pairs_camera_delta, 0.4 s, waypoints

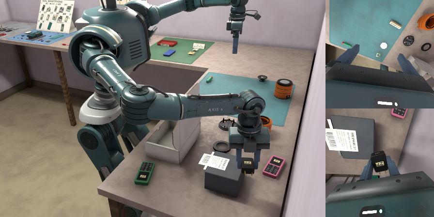R 256 168 910, 10 87 48, 98 -1 -18, 38. L 332 -282 1376, 4 87 49, -24 49 -84, 110. Base. Camera 738, -5 -87 -49

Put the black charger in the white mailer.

R: position x=-2 y=-1 z=-1 rotation rx=+0.0 ry=+0.1 rz=-0.1 grip=-11 | L: position x=-2 y=-1 z=-1 rotation rx=+0.0 ry=+0.1 rz=-0.1 | base forward=-75 left=-3 turn_left=-5.4
